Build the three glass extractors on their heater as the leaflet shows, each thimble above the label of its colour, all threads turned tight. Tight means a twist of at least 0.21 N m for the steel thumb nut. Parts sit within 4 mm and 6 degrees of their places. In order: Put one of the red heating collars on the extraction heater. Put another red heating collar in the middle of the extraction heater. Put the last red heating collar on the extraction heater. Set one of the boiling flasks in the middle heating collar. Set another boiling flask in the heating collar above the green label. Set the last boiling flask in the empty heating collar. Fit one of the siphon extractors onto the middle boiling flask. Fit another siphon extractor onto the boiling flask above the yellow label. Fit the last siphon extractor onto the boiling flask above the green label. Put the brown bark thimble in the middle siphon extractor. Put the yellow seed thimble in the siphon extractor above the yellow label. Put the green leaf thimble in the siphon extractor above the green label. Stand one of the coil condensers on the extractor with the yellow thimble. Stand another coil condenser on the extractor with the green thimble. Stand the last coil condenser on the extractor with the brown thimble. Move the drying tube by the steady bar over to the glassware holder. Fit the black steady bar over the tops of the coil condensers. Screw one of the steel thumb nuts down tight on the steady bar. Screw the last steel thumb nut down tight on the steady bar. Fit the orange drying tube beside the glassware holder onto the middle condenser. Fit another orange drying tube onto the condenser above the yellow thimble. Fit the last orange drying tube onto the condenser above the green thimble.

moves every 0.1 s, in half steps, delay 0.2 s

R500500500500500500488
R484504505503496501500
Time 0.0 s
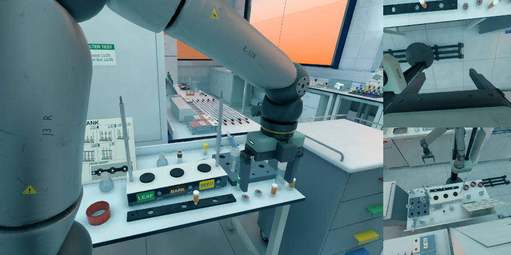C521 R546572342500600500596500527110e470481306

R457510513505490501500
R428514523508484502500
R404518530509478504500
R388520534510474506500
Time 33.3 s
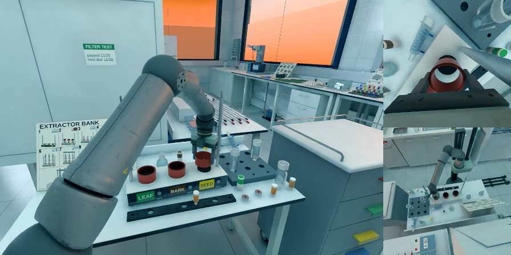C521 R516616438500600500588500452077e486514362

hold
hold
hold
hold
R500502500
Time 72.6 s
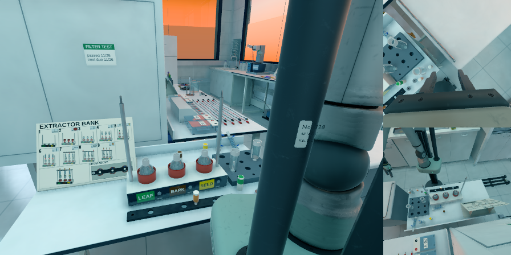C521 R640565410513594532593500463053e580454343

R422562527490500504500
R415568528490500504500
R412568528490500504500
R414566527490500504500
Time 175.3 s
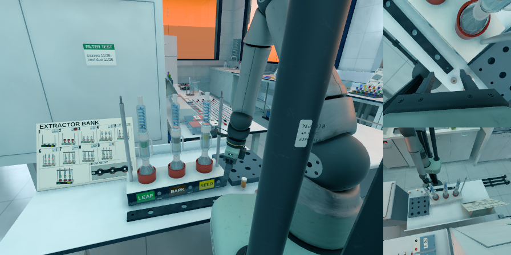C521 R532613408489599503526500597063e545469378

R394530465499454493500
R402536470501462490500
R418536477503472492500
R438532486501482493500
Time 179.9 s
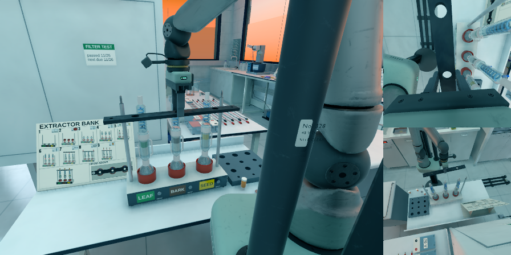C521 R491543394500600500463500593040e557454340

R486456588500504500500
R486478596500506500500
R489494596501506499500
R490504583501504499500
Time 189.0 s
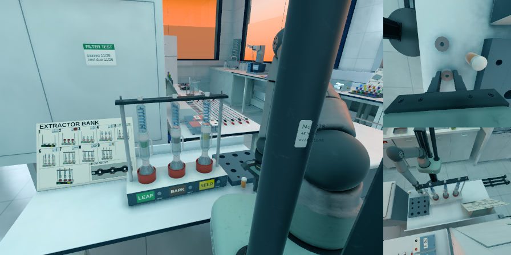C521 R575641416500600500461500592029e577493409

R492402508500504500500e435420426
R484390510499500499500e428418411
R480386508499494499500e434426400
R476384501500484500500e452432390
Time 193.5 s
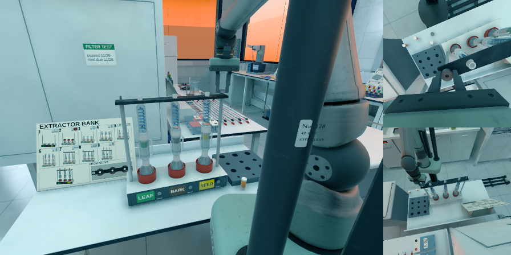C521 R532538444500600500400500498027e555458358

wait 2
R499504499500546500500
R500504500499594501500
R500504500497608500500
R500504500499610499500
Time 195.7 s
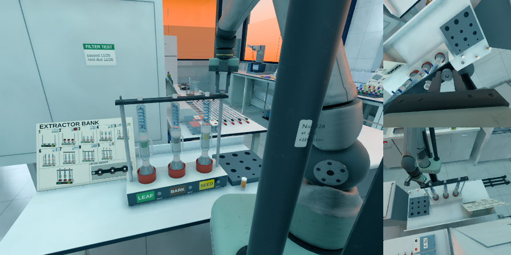C521 R532538444500600500591500459027e543460355

R501504499500610500500e466510497
R501504499499610499500
R501504499499610499500
R501504499500610500500
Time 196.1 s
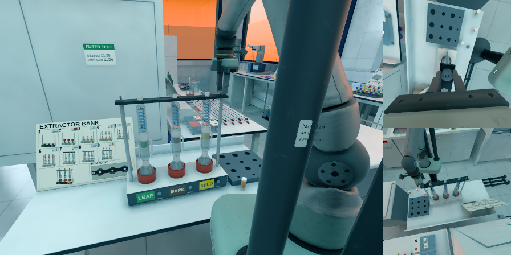C521 R532538444500600500541500409027e538461355

R501504499500610500500
R501504499499610499500e448526499
R501504499499612499500
R501504499500604500500
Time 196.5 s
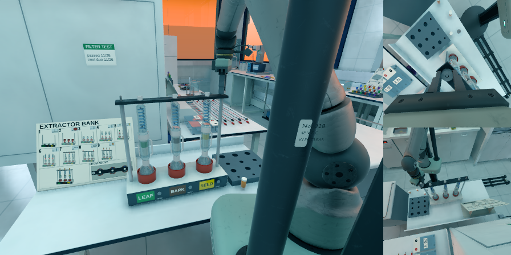C521 R532538444500600500460500408027e531464354

R501504499500564500500
hold
R501504499499504499500
hold
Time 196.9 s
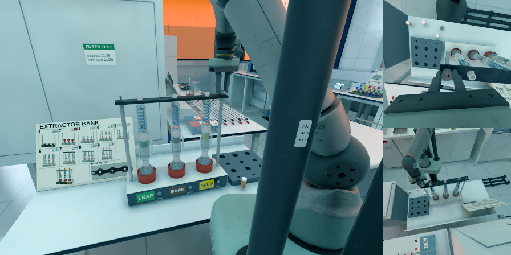C521 R532538444500600500411500454027e521469354

R500500500500500500500
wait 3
R500502500500452500511
R501504499500402500500
R503504500500386500500
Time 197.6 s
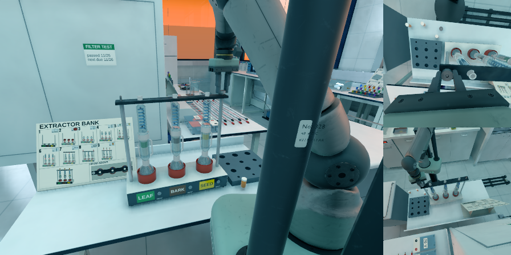C521 R532538444500600500410500455027e521470354

R500500500500386500500
R499500499500386500500
R500500500500386500500e535486504
R500500500500384500500
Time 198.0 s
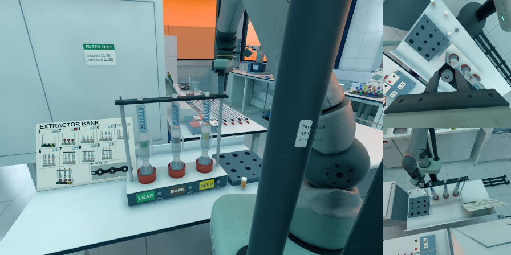C521 R532539443500600500470500405038e532464354

R499500501500384500500
R501498501500386500500
R500500500500386500500
R499500499500384500500e518496504
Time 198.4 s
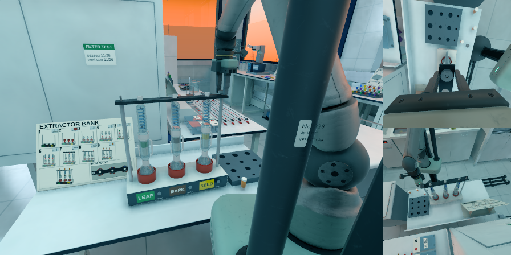C521 R532539443500600500555500417038e540461355

R500500500500384500500
R500500500500386500500
R500500500500386500500
R500500500500384500500
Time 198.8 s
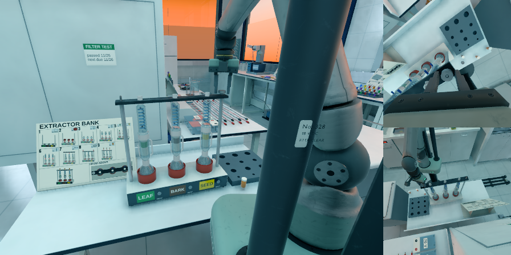C521 R532538443500600500600500490038e545460356

R500500500500384500500
R500500500500386500500
R500500500500386500500e506500503
R500500500500384500500
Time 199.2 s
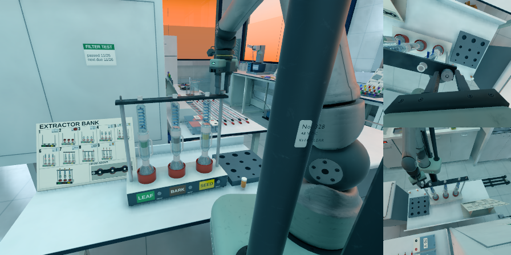C521 R532538443500600500571500571038e550459357

R500500500500384500500
R501500501500386500500
R500500500500386500500
R499500499500386500500
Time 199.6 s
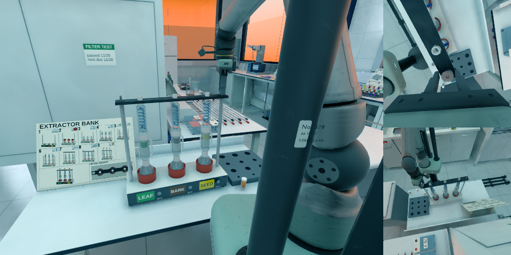C521 R532538443500600500490500600038e552459358

R500500500500384500500
R500500500500384500500
R500500500501394501500e503498500
R500500500501434501500
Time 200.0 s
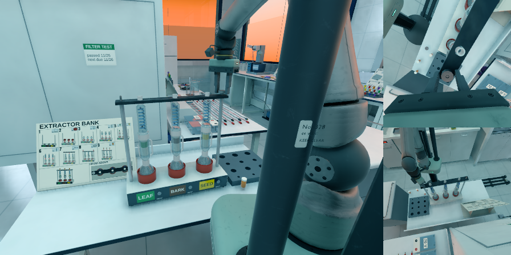C521 R532538443500600500417500556038e554458359

R500500500500476500500
hold
hold
R500500500500550500462
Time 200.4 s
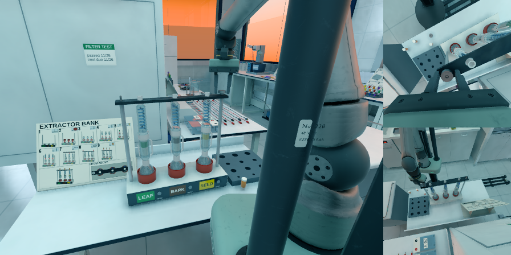C521 R532538443500600500400500507038e555458359

R500502500500598500500
R499502499500612500500
R500502500500614500500
R500502500500614500500
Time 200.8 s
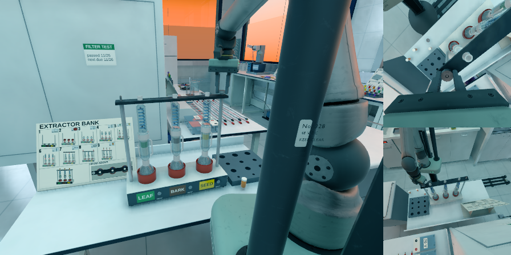C521 R532538444500600500409500542028e554458358

R500502500500614500500e486502497
R500502500500614500500
R500502500500614500500
R500502500500614500500
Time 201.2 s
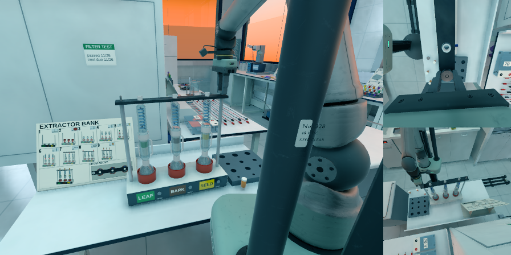C521 R532538444500600500474500597027e552458358

R500502500500612500500
R500502500500612500500e482504496
R500502500500614500500
R500502500500614500500
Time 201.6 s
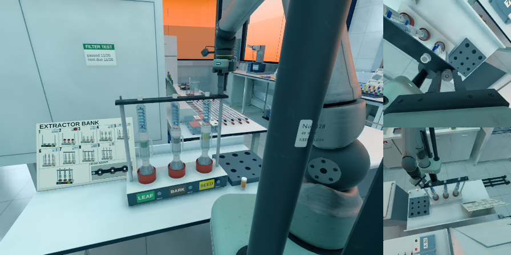C521 R532538444500600500565500576027e549459357

R500502500500614500500
R500502500500614500500
R500502500500614500500e476504496
R500502500500614500500
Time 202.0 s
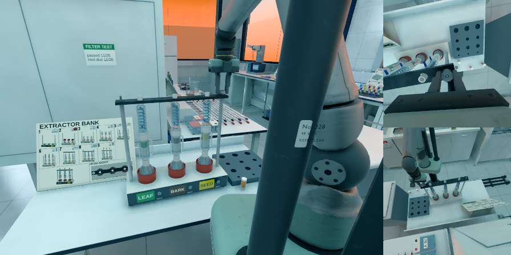C521 R532538444500600500600500509027e547459357

R500502500500612500500
R500502500500614500500e472508494
R500502500500614500500
R500502500500612500500
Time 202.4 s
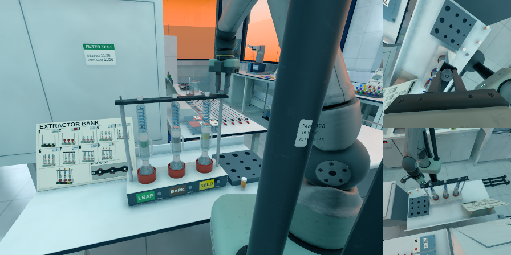C521 R532539444500600500563500422027e540461356

R500502500500614500500e462516496
R500502500500614500500
R501502499500614500500
R501502499500612500500e449524497
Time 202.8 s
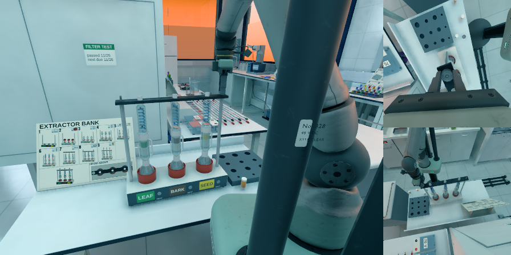C521 R532539444500600500492500400027e534463355

R501502499499614499500
R501502499499614499500
R501502499500606500500
R501502499500566500500
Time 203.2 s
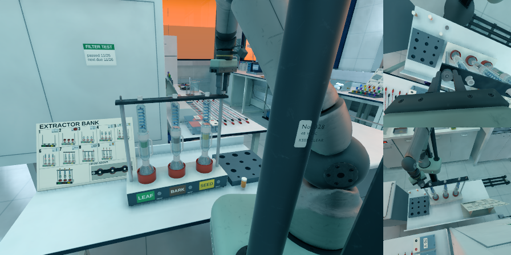C521 R532539444500600500418500442027e524468354

hold
hold
hold
R501502499499452499511
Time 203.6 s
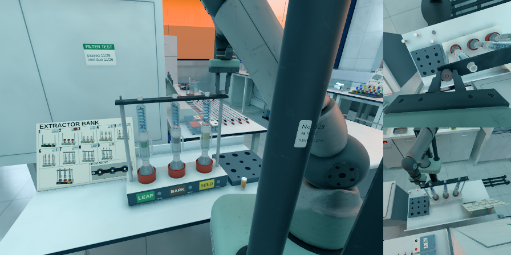C521 R532539444500600500401500489027e517473355

R501502499499404499500
R500500500500386500500
R500500500500386500500
R500500500500386500500e547476501
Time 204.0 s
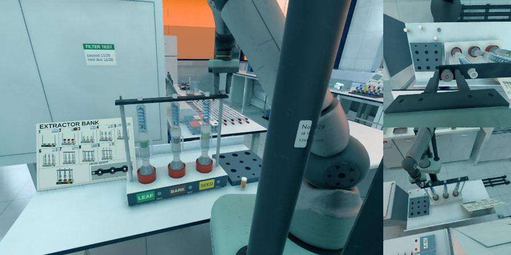C521 R532539443500600500411500455038e522469354

R500498500500388500500
R499498501499388501500
R500500500499386501500
R500500500501386501500
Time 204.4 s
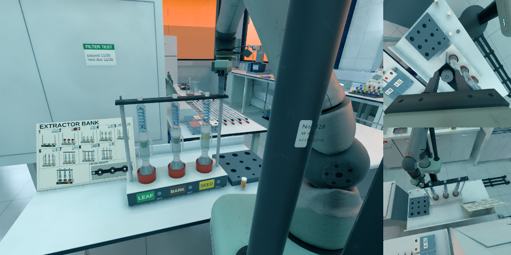C521 R532539443500600500487500401038e535463355

R500500500501388501500e527490501
R500500500500388500500
R500500500500388500500
R500500500500388500500
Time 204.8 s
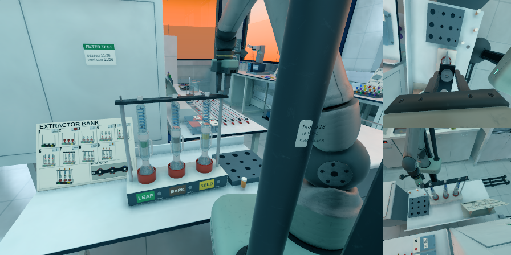C521 R532539443500600500559500420038e541461355

R500500500500386500500
R499500501500386500500
R500500500500388500500e511498503
R500500500500388500500
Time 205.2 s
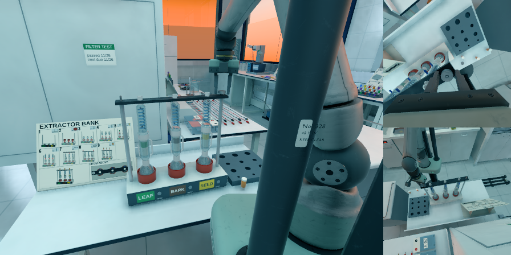C521 R532539444500600500600500504038e547459357

R499500499500386500500
R503500500500386500500
R500500500500386500500
R499500501500388500500
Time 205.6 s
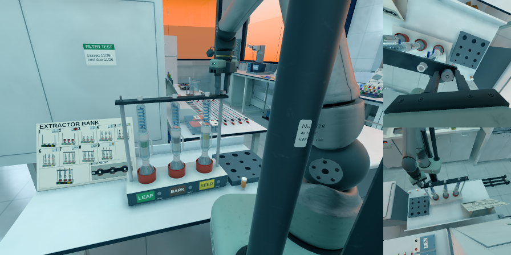C521 R532539443500600500570500572038e549459357

R500500500500388500500e506500500
R501500499500388500500
R499500499500386500500
R501500501500386500500
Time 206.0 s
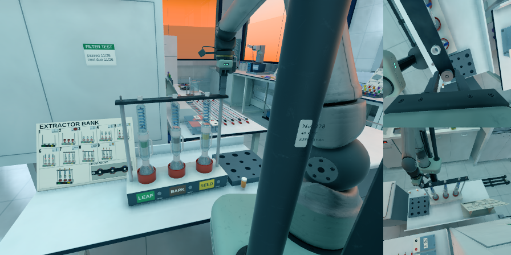C521 R532539444500600500490500600038e552459358

R501500501501388501500
R500500500501388501500
R499500499500396500500
R500500500500434500500
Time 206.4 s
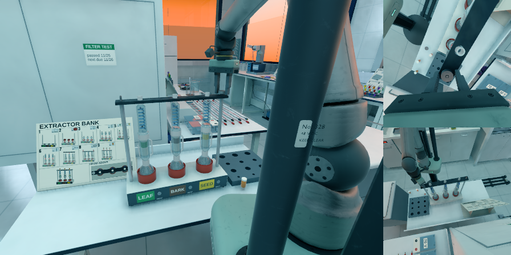C521 R532539444500600500418500557038e554458359

R500500500
hold
R500500500500500500500
R500500500
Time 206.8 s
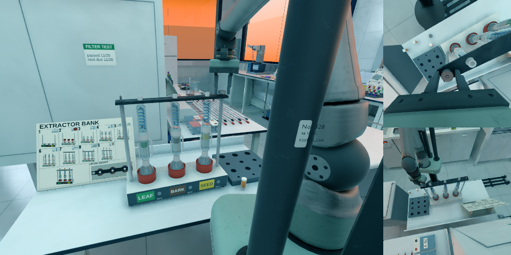C521 R532539444500600500400500509038e556458359

R500500500500508500462
R500500500500548500500e489500497
R500500500500592500500
R500500500500610500500
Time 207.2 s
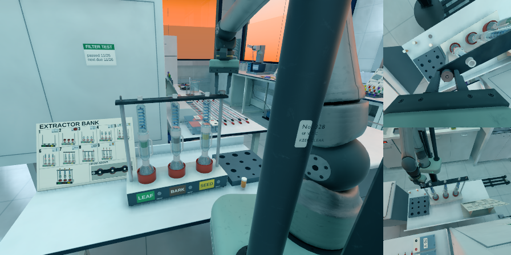C521 R532539443500600500401500517029e556458359

R500500500500612500500
R500500500500612500500
R500500500500612500500
R500500500500612500500
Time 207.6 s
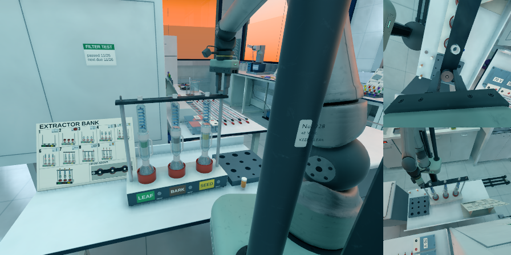C521 R532539444500600500446500584029e553458358

R501500499500614500500e483502497
R501500499500614500500
R501500499500612500500
R501500499499612501500
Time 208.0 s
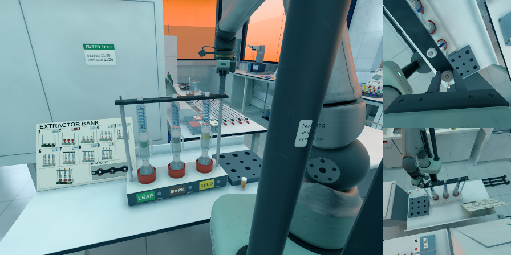C521 R532539444500600500529500596029e551458358

R501500499499614501500
R501500499500614500500
R501500499500612500500e479504496
R501498499499612501500
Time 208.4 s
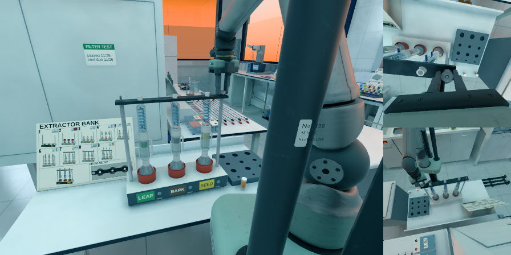C521 R532539444500600500592500540029e549459357

R501498499500614500500
R500498497500614500500
R500498497500612500500e475508497
R499498499499612501500
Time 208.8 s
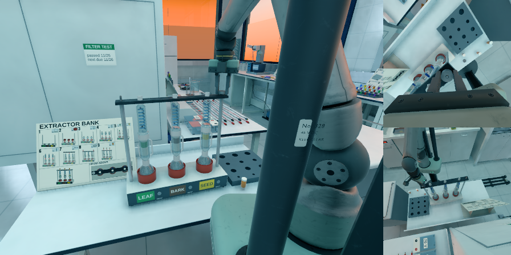C521 R532539444500600500585500447029e544460356

R499498499500612500500
R500498500500612500500
R500498500500614500500e462514496
R500498500500614500500
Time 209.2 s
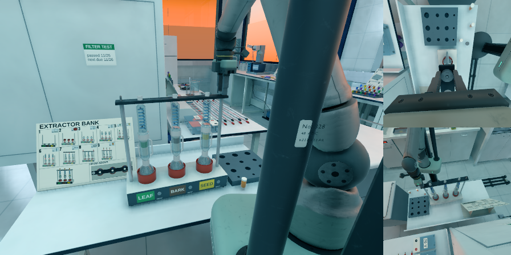C521 R532539444500600500525500403029e539461355

R500498500500612500500
R500498500500612500500
R500498500500612500500e445528499
R500498500500612500500
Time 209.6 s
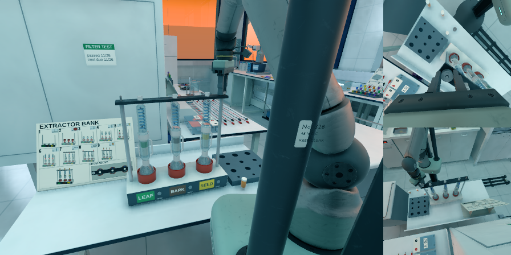C521 R532539444500600500443500418029e531465354

R500498500499606499500
R500498500499566499500
hold
hold
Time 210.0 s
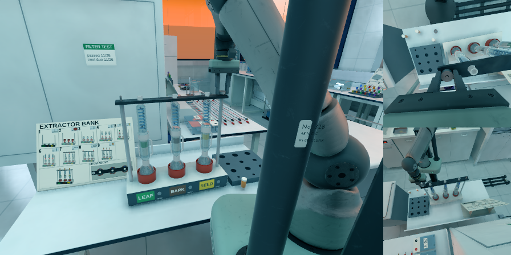C521 R532539443500600499401500484029e519471355

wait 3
R500496500
hold
hold
R500496500500452500510
R500496500500404500509
R500498500500388500500
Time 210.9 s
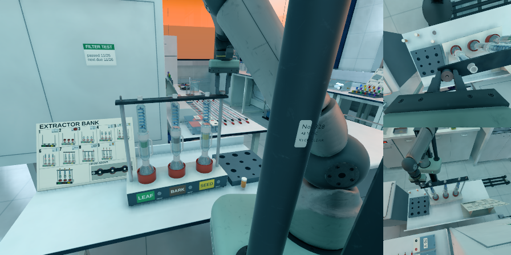C521 R532539443500600499402500482029e520471355

R500500500501388501500
R500500500500388500500
R501500499500388500500e541482501
R500500500500386500500
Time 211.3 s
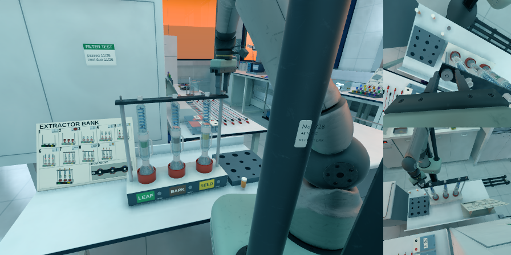C521 R532539444500600500448500414038e532464355

R500500500500388500500
R500500500500388500500
R500500500500388500500
R500500500499386501500e521494504
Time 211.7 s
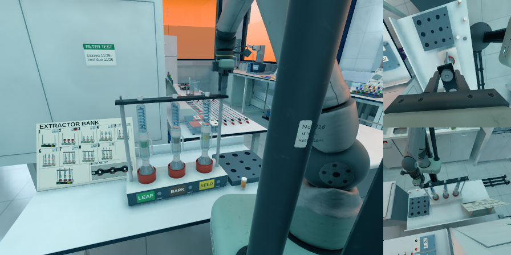C521 R532539443500600500522500402038e538462355

R500500500499386501500
R499500499500388500500
R500498500500388500500
R500500500500388500500
